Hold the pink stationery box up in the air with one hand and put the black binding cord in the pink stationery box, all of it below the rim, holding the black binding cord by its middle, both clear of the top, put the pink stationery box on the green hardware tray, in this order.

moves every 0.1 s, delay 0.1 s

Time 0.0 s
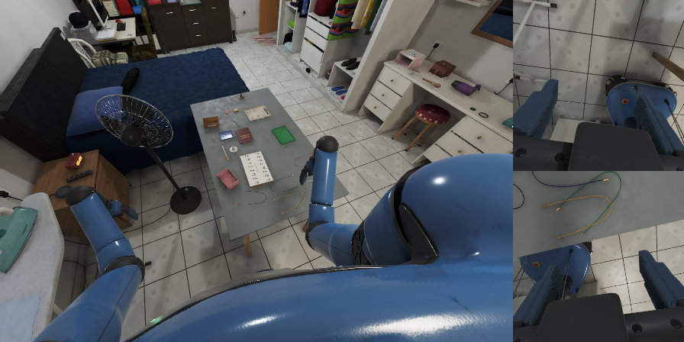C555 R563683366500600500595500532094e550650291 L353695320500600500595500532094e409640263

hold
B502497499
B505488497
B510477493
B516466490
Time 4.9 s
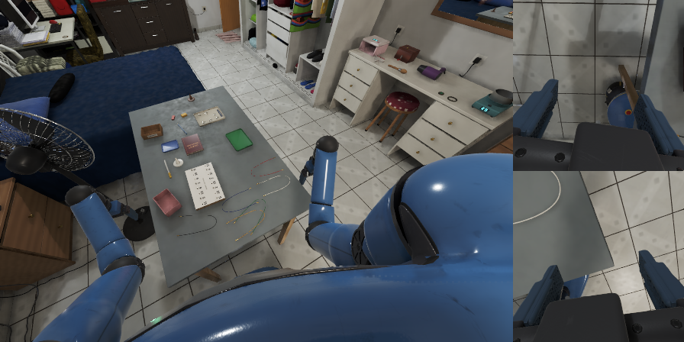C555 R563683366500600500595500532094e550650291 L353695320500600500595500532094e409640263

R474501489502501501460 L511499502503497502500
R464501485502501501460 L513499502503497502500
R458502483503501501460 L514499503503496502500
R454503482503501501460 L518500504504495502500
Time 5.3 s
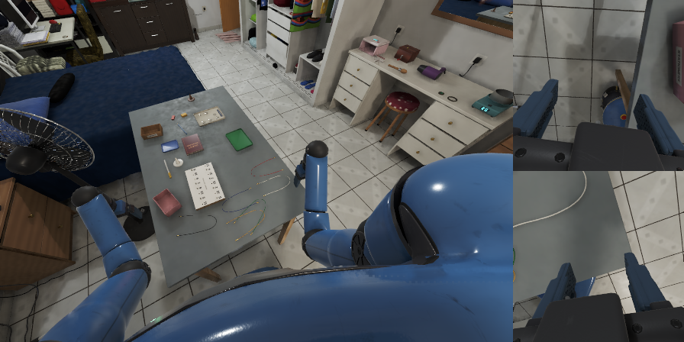C555 R550684361499600503595500531054e547652285 L358694321497600504593502536094e413643260

R453503482503501501500 L520500506504494502500
R453503482503501501500 L521500506504494503500
R453502482503501502500 L522499505505494503500
R452502482503501502500 L523499505505494503500
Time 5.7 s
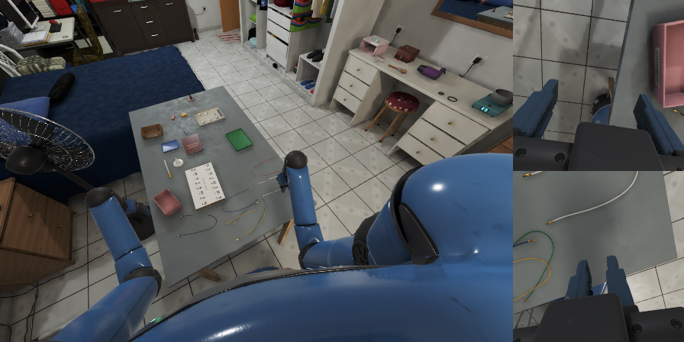C555 R529685353499600508596499529022e543654275 L367694324492599510590503544094e420647256

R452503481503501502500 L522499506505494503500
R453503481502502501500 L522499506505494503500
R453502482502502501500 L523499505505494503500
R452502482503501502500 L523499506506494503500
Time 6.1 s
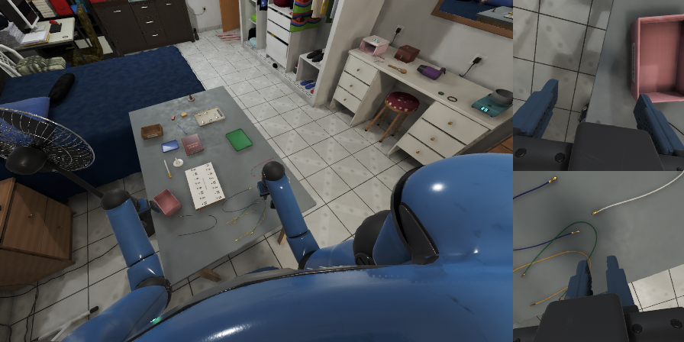C555 R508686345498599512596499527022e542654269 L377694326486598516585503553094e427650251

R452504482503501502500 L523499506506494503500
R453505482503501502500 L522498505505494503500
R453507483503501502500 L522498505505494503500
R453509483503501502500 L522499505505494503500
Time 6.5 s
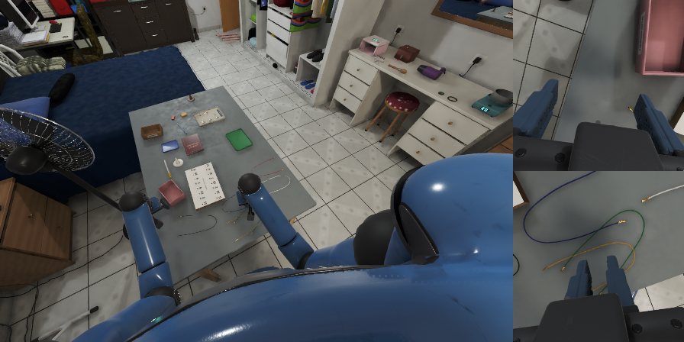C555 R488688336496598517597499525022e540654268 L387693329479595523579502561094e433652246

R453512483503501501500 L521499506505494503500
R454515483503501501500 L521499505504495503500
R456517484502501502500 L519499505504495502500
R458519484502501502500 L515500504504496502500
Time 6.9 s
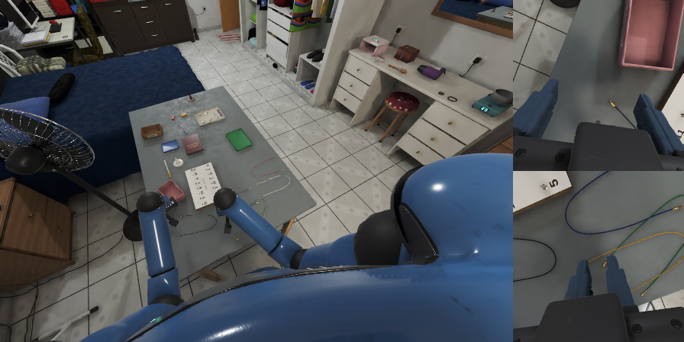C555 R467694329496598522597499524022e534654270 L396693331473592527574502568094e438653241

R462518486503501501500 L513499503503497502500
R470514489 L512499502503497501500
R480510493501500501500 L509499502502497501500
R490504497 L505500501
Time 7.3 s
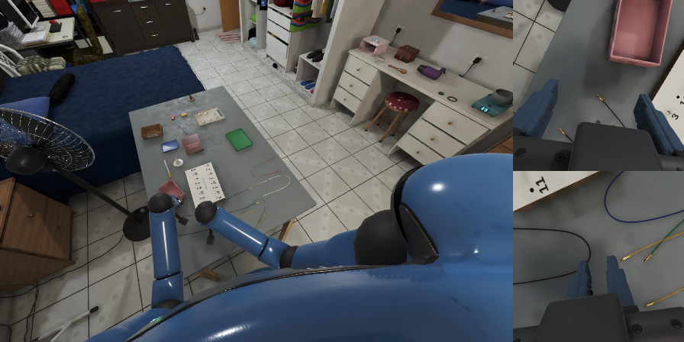C555 R453701323495597525597499522022e527652272 L402692332469590530570500572094e440654239

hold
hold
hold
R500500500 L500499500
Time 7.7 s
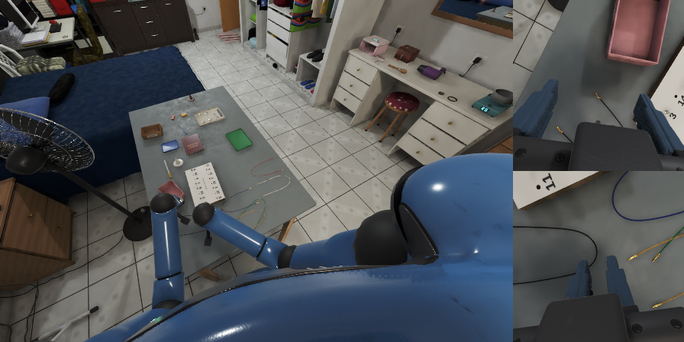C555 R451702323494597525597500522022e525652272 L403692332468590530569500572094e440654238

L500499501
L500499508
L500499517
L500499525500501500500
L500499530
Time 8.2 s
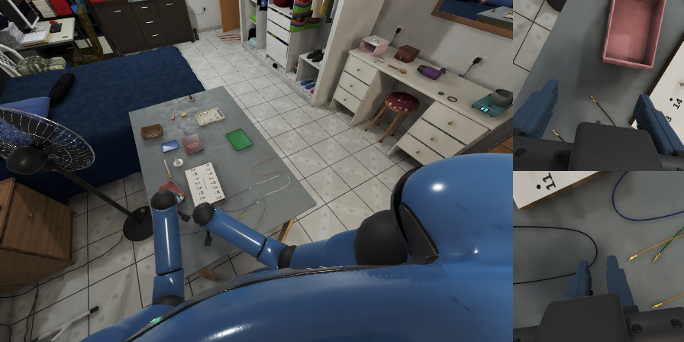C555 R451702323494597525597500522022e526652272 L403692336469590530569500572094e439653242

L500499528
L500498523501501500500
L500498512
L501499503
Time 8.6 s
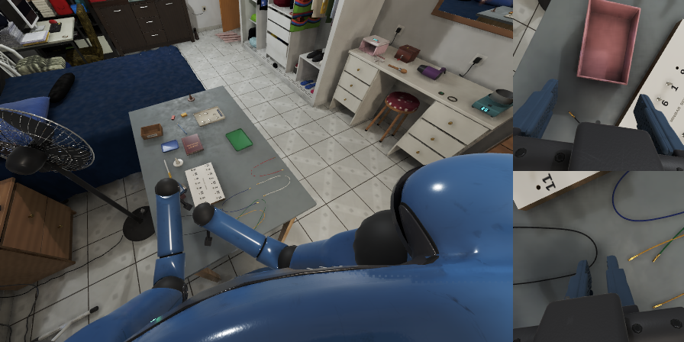C555 R451702323494597525597500522022e526652272 L403692348469590531570500571094e437651252

hold
hold
R498505505 L496509503
R496510511 L493519507
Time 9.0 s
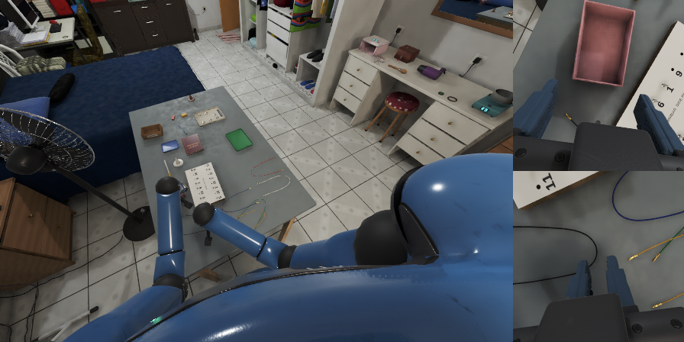C555 R451702323494597525597500522022e526652272 L403692349469590531570500571094e437651253

R496512512 L491524508500499500500
R497512510 L491525509
R498513507 L492524508
R498513505 L493520506
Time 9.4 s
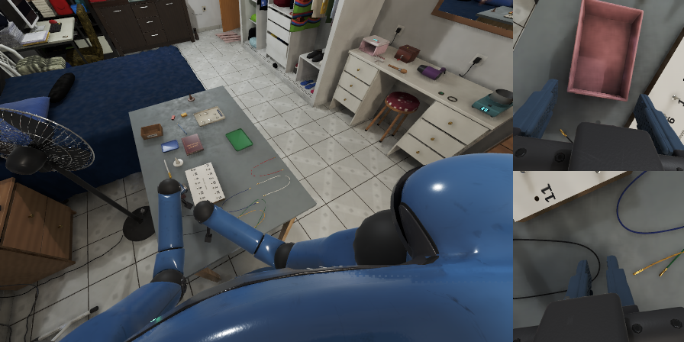C555 R450707327495597525597500522022e523651274 L399701352469590531570500572094e436650256

R499508503 L496511503
L499503501
hold
hold
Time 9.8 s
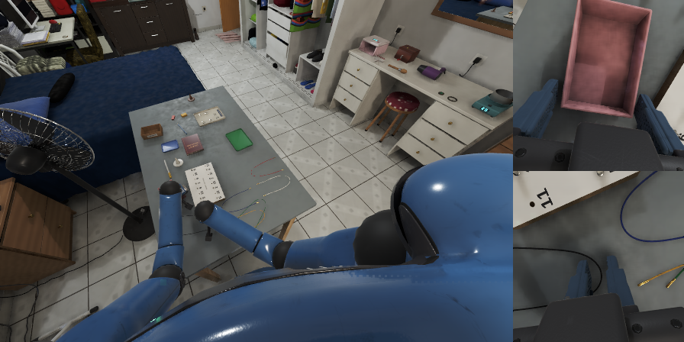C555 R449710329494597525597500522022e522651275 L397707354469590531570500572094e435649259

hold
hold
R501500500
L501499501
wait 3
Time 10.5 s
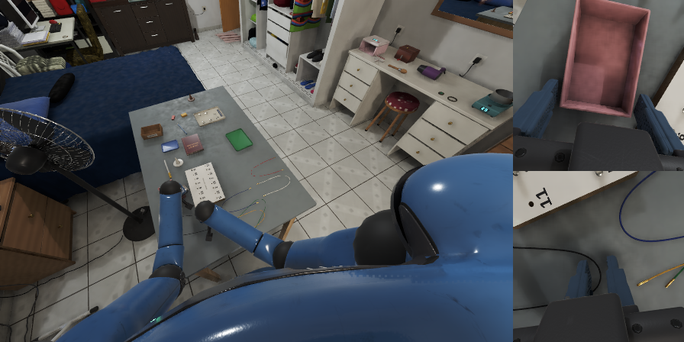C555 R449710329494597525597500522022e522651275 L398707354469590531570500572094e435649259

R500501500
R500503500
R500504499
R500504499
R500504500
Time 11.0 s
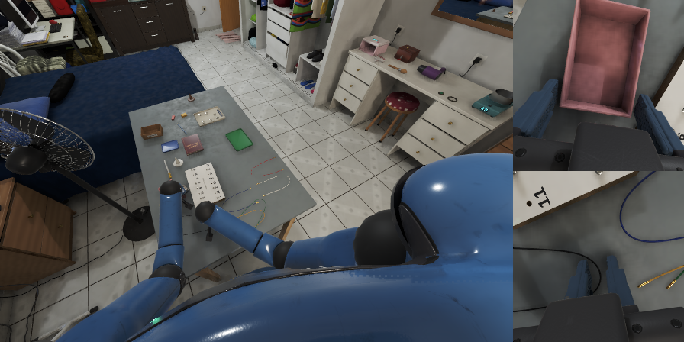C555 R449712329494597525597500522022e522651275 L398707354469590531570500572094e435649259

R500504500
R500500500
hold
hold
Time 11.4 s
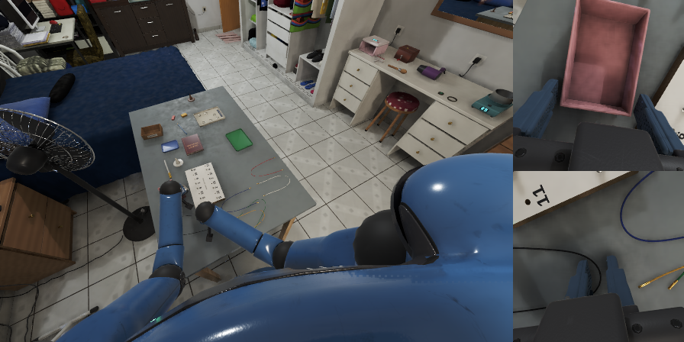C555 R449712329494597525597500522022e522651275 L397707355469590531570500572094e435649259

hold
hold
hold
R500501501500500501478 L500500500500500500476
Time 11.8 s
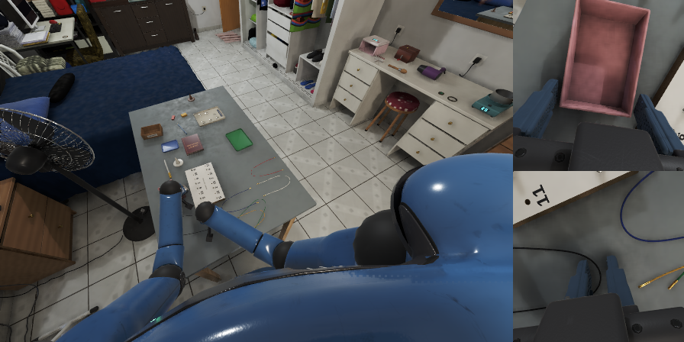C555 R449712329494597525597500522022e522651275 L398707354469590531570500572094e435649259

hold
R500502501
hold
hold
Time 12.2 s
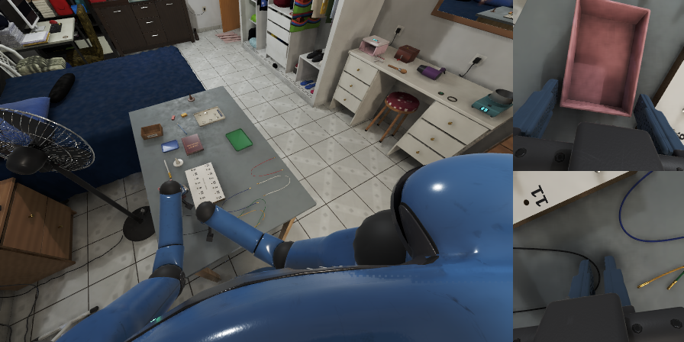C555 R450712329494597525597500522009e522651275 L397707355469590531570500572094e435649259

hold
hold
hold
hold
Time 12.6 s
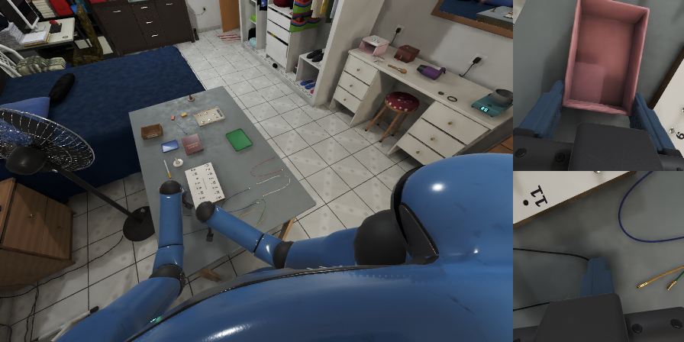C555 R449712329494597525597500522000e522651275 L397707354469590531570500571077e435649259

hold
L498501500
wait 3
R497491501 L499492498
R496479501501499501500 L499482496
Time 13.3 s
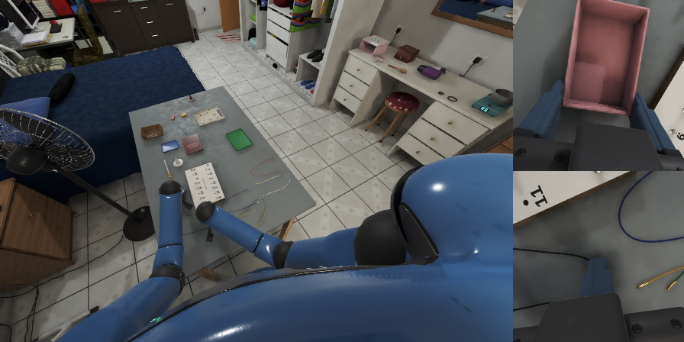C555 R449712329494597525597500522000e522651275 L397707354469590531570500571077e434649259

R496469501502494501500 L498474493
R497464501503488502500 L498470491500501500500
R496462502503485503500 L499474491500504500500
R494461502504484504500 L500481492500507500500
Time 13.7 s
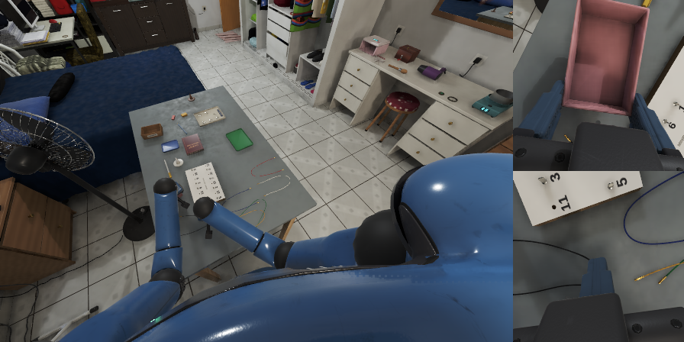C555 R448700329490596527595501531000e524651274 L397697351469590531570499571077e435650256

R493461503504483504500 L500489495500510500500
R493462502504483503500 L500494497500513500500
R493464502504485503500 L500497497500514500500
R493466502503486503500 L501497496500514500500
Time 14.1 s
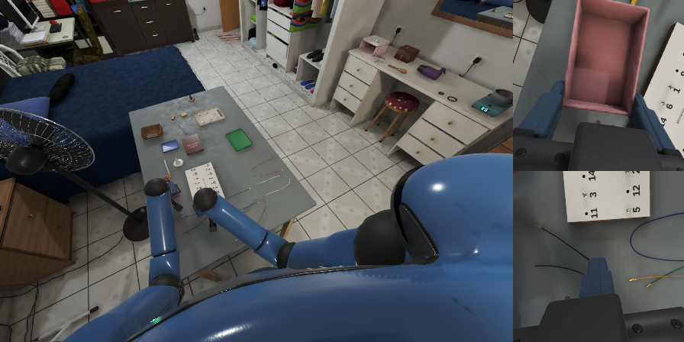C555 R445683330477593528584504555000e524651274 L397691349474590535580499560077e435651253

R495471502503488503500 L501497496500514501500
R495475501503490502500 L501497496500514500500
R496478501502491502500 L501498495500514500500
R495478501502491502500 L501498494501514500500
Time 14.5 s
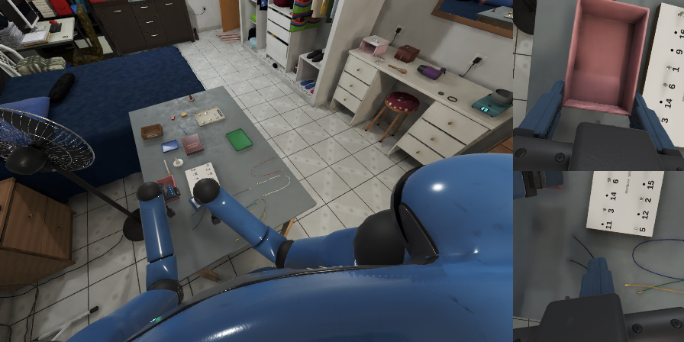C555 R443670331468591528572504569000e522651276 L397690347482590540591500541077e434651250

R494477502502490502500 L501499494501514500500
R493476502502489502500 L500498494500514500500
R492472503503488503500 L501498494500514500500
R489468503504486504500 L501498494500514500500
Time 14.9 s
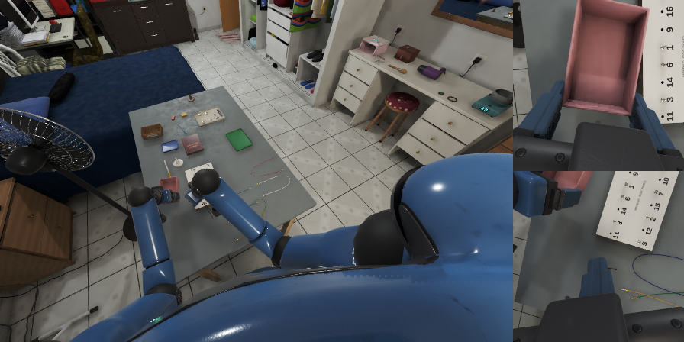C555 R440659332461589525560504580000e520649279 L397689345491590543598500520077e434652247

R488467504504484504500 L501499494500514500500
R486469504504483503500 L501499494500514500500
R484473505502483502500 L501499494500514500500
R482477506501484501500 L500498493500513500500
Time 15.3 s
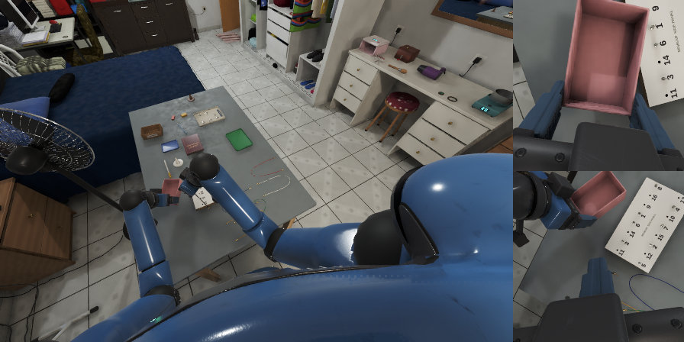C555 R435645333451585520539501592000e514646285 L398689342501590544600500498077e433652246

R481480506501483499500 L500498493500514500500
R480483506501483498500 L501498494500514500500
R479484507500483498500 L501499494500514500500
R478485508500483498500 L501499493500514500500
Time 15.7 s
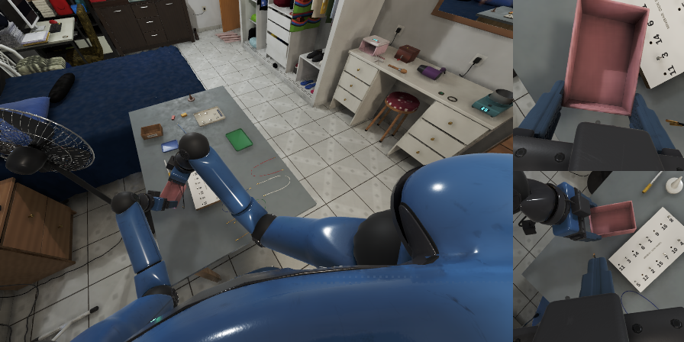C555 R427637336448585508514500599000e504639294 L398688339510590543597500477077e432652246

R478487508500483498500 L500498493500514500500
R478489508500483498500 L501498493500514500500
R479490507501484499500 L501498493500514500500
R481490506501485499500 L501498493500513500500
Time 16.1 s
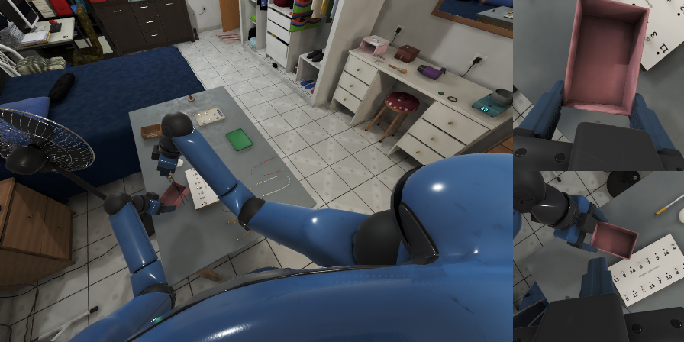C555 R417631340451587494488500599000e495628303 L398688336519590540590500457077e430651247

R484492505500487499500 L500498493500512500500
R487494505500490499500 L500499494500512500500
R491496504 L500499495500510500500
R493498503 L501499496500508500500
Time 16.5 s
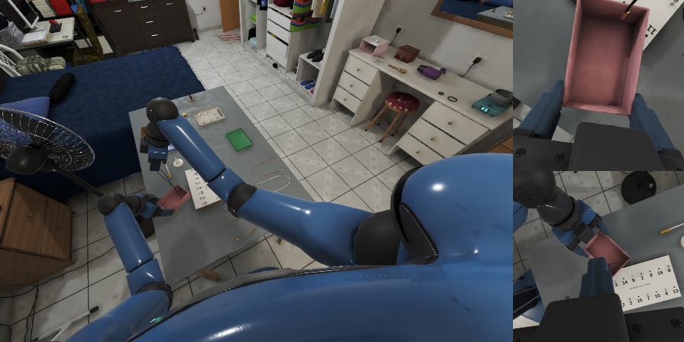C555 R409628342455588485469500595000e489618308 L398687333526590535580500440077e428651248

L501499497
hold
hold
hold
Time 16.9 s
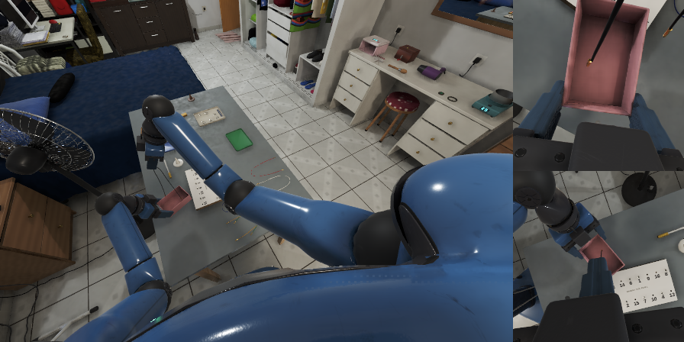C555 R408627343455588485468500595000e487616309 L399687332529590533575500434077e427651249

hold
hold
R499500500
L501499500
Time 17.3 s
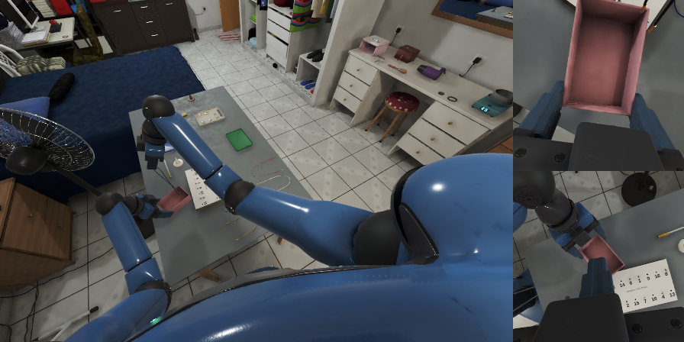C555 R408627343455588485468500595000e487617309 L398687332529590533576500434077e427651249

R500499499
hold
hold
hold
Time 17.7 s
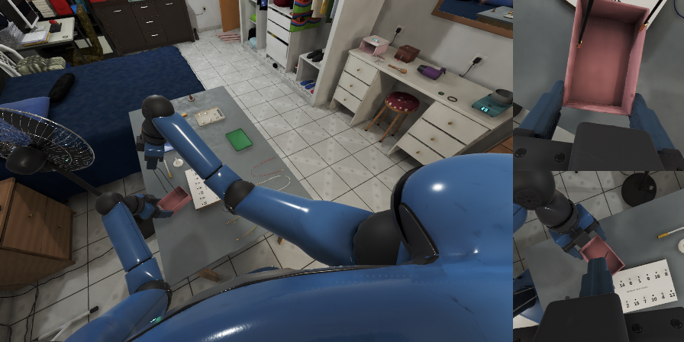C555 R407627343455588485468500595000e487616309 L399687332529590533576500434077e427651249

hold
hold
hold
hold
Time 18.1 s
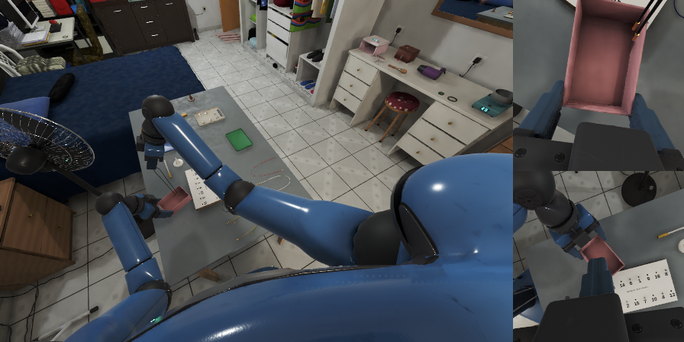C555 R407627343455588485468500595000e487616309 L399687332529590533576500434077e427651249

hold
hold
hold
hold
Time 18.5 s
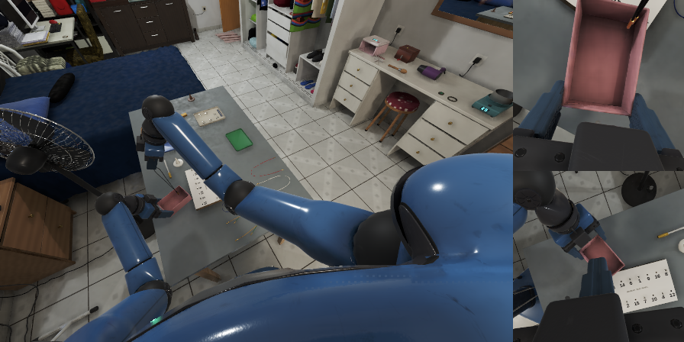C555 R407627343455588485468500595000e487616309 L399687332529590533576500434077e427651249

hold
hold
hold
hold
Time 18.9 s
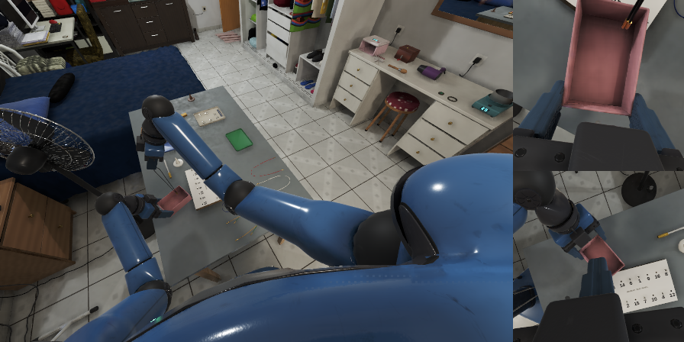C555 R407627343455588485468500595000e487616309 L399687332529590533576500434077e427651249

hold
hold
hold
hold
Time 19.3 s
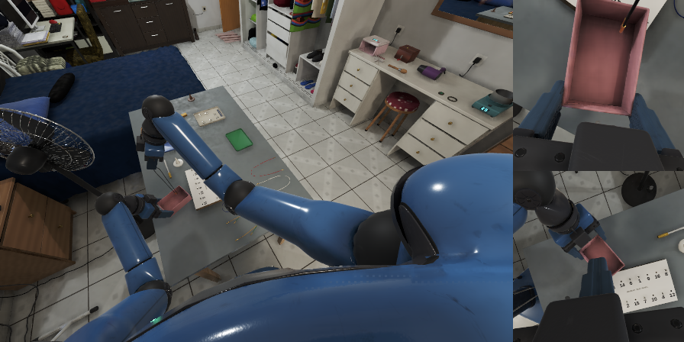C555 R407627343455588485468500595000e487616309 L399687332529590533576500434077e427651249

hold
hold
hold
hold
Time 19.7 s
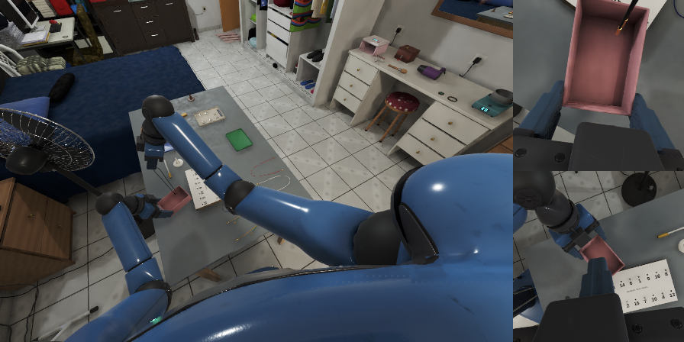C555 R407627343455588485468500595000e487616309 L399687332529590533576500434077e427651249

hold
hold
hold
R501511501
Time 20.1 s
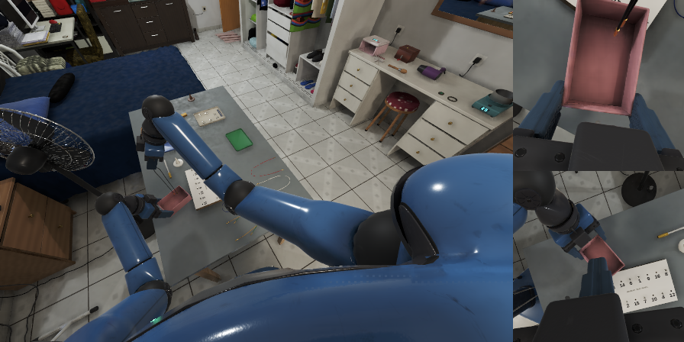C555 R407627343455588485468500595000e487616309 L399687332529590533576500434077e427651249

R502522502
R501526501
R499524499
R496520496
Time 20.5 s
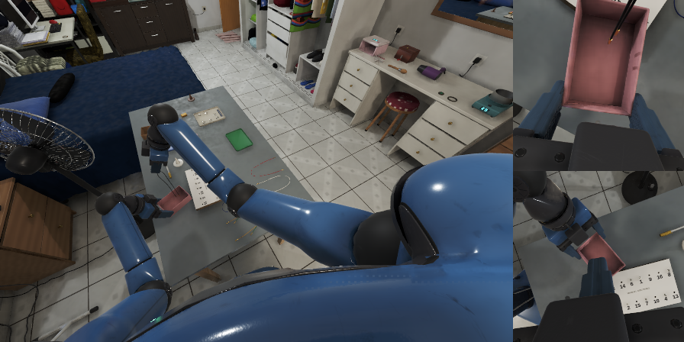C555 R408635344455588485468500595000e489619308 L399687332529590533576500434077e427651249

R494515493
R494512491
R493511491
R494512493
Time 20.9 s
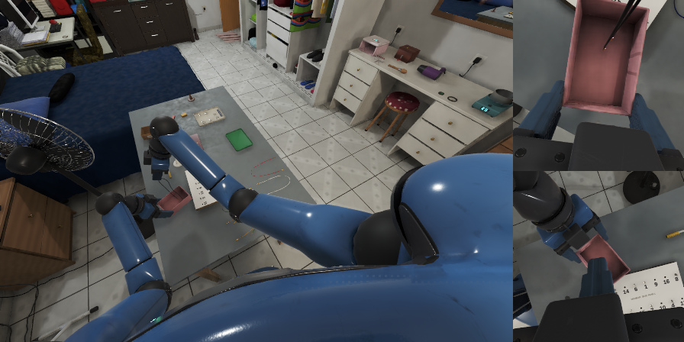C555 R405643341455588485468500595000e490622305 L399687332529590533576500434077e427651249

R496514495
R499519498
R501522501
R503522503
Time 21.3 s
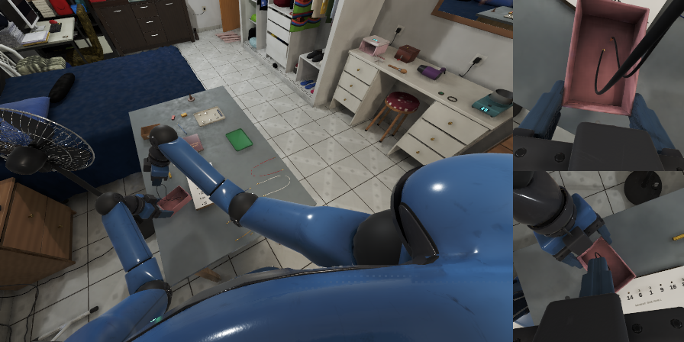C555 R403649339455588485468500595000e490624303 L399687332529590533576500434077e427651249

R504522504
R504523503
R503523502
R502522503
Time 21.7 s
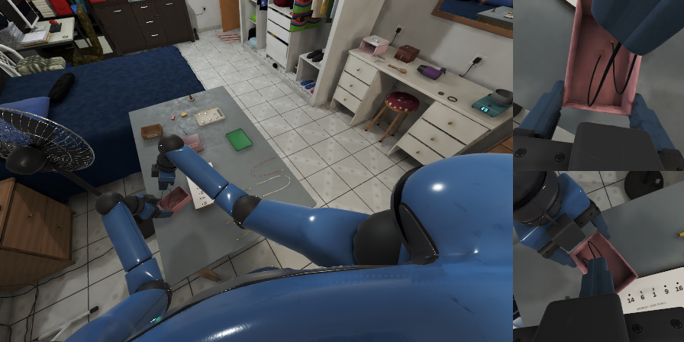C555 R405660340455588485468500595000e493627302 L399687332529590533576500434077e427651249

R503523504
R505522504
R505520505
R505519506
